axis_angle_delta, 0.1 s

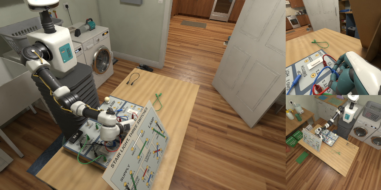R 597 -147 65, -39 58 -72, 82 57 1, 1, tips 17 36 106, 18 58 108, 7 45 63, -10 43 55, -22 42 50. Base. Camera 902 -658 830, -29 68 -67, 91 41 3

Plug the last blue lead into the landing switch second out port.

position: 0.0 -0.1 -0.2; rotation: 0.25 0.91 -0.32 0.2; gripper: 0.0; thumb: 0.2 1.4 -0.7; index: 0.3 -1.3 -0.8; middle: 0.0 0.0 0.0; ring: 0.0 0.0 0.0; little: 0.0 0.0 0.1
base: 0.0 0.0 0.0
